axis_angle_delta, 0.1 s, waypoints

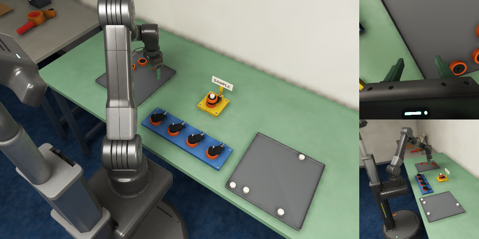R 544 256 86, -1 0 -100, 37 93 -1, 68. Base. Camera -233 -420 982, 52 35 -78, 57 -82 1

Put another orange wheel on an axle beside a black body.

position: 4.2 3.3 -0.6; rotation: 0.51 -0.50 0.70 0.4
base: 0.0 -0.1 0.0
